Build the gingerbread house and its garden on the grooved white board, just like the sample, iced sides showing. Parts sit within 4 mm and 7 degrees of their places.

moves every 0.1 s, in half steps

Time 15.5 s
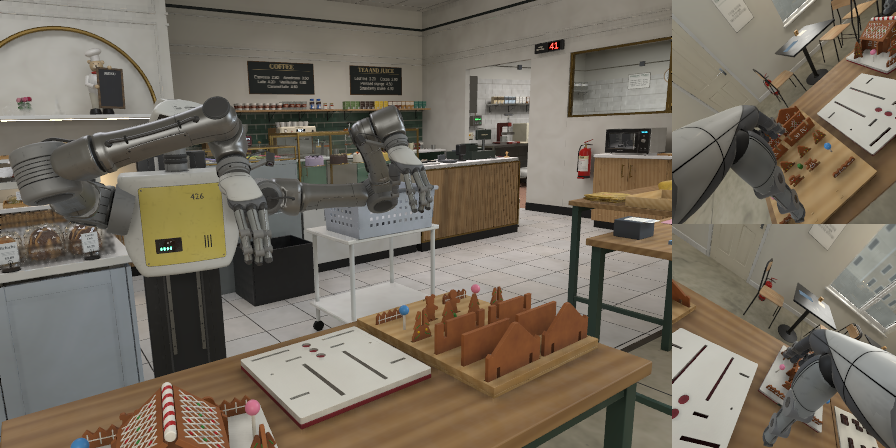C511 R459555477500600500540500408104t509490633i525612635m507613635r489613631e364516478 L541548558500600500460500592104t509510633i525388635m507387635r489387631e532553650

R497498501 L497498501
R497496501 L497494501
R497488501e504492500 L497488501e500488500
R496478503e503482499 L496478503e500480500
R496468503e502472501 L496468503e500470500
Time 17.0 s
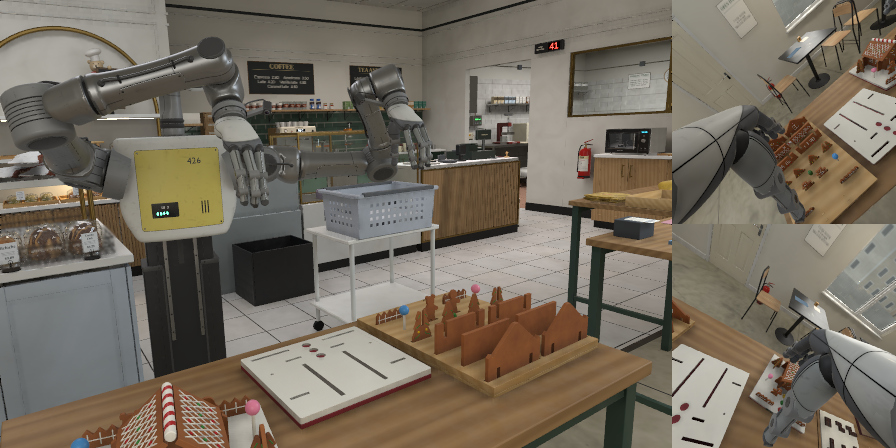C511 R459528477500600500540500408104t509490633i525612635m507613635r489613631e364490478 L541521558500600500460500592104t509510633i525388635m507387635r489387631e532527650

R497458501e504464500 L496460500e500460500
R497458501e504462500 L497458501e501458498
R497456501e504458500 L497454501e501456498
R497454501e504458502 L496452503e500454500
R496456503e504462502 L496456503e500456500
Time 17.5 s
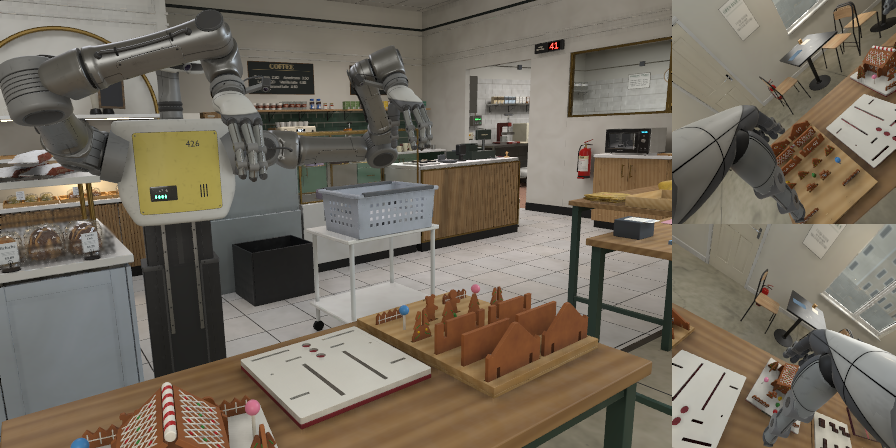C511 R459517477500600500540500408104t509490633i525612635m507613635r489613631e365479478 L541510558500600500460500592104t509510633i525388635m507387635r489387631e532516650

R496464503e504468500 L496464503e500464500
R497460501e504464500 L497460501e501460498
R497458501e504460500 L497458501e501458498
R495452502e502456501 L496452500e501454498
R495458502e503460499 L495456502e500456500
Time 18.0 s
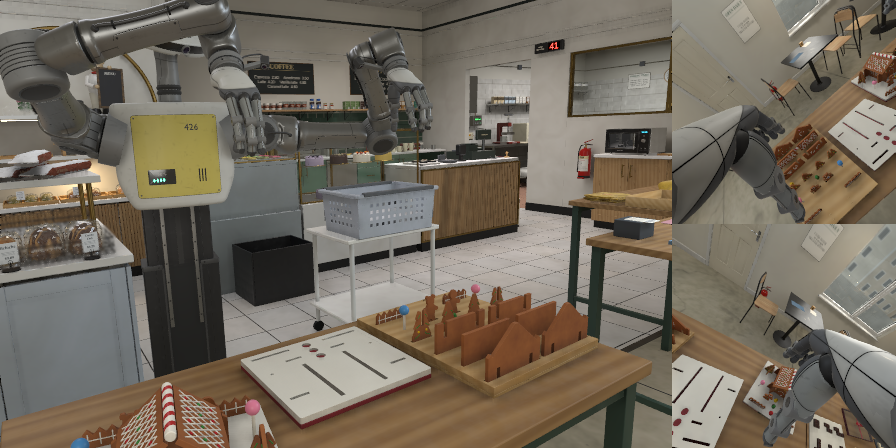C511 R459506477500600500540500408104t509490633i525612635m507613635r489613631e364468478 L541499558500600500460500592104t509510633i525388635m507387635r489387631e532505650

R496456500e504460500 L496454503e500456500
R497456501e504458500 L496454503e500456500
R497458501e504460500 L497458501e500458500
R496466503e504466500 L497466501e499464502
R496476503e504476500 L495476502e500474500
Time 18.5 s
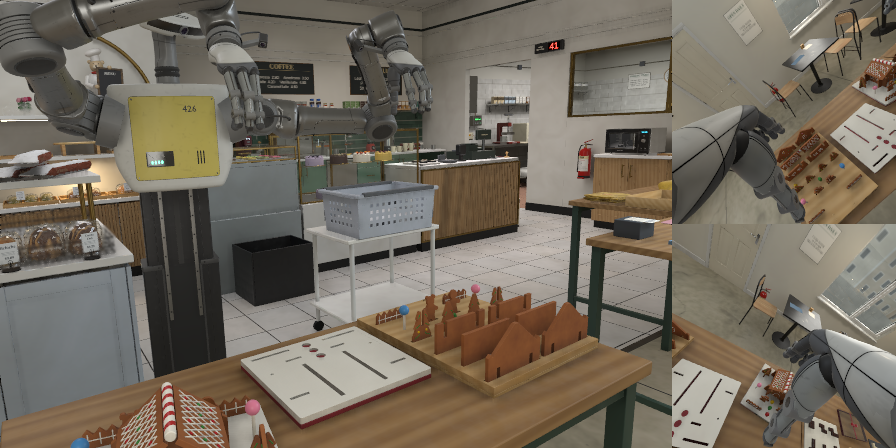C511 R459496477500600500540500408104t509490633i525612635m507613635r489613631e364457478 L541489558500600500460500592104t509510633i525388635m507387635r489387631e532494650

R497486501 L495486502
hold
L497496501
hold
hold
hold
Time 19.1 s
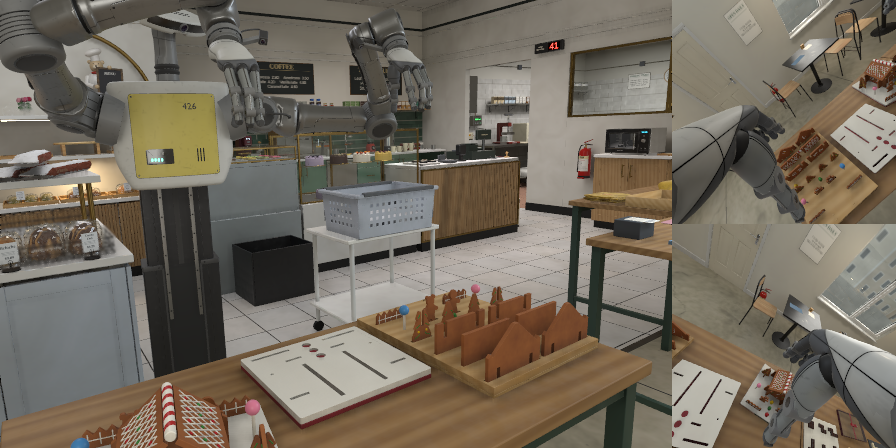C511 R459495477500600500540500408104t509490633i525612635m507613635r489613631e365456478 L541488558500600500460500592104t509510633i525388635m507387635r489387631e532493650

B501503498
B502512492
B505525483
B508537474
R509500504 B510545469
